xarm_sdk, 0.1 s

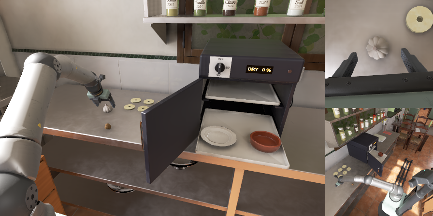R 782 240 55, 49 5 -87, 9 -100 0, 90. Base. Camera -129 -383 570, 85 26 -46, 29 -96 -2
arm.set_servo_cartesian([781.7, 240.1, 54.8, -180.0, -29.7, 5.2])
arm.set_gripper_position(695)
base.move(0.0, 0.0, 0.0)

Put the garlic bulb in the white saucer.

arm.set_servo_cartesian([792.8, 242.1, 34.7, -180.4, -30.1, 5.4])
base.move(0.0, 0.2, 0.0)
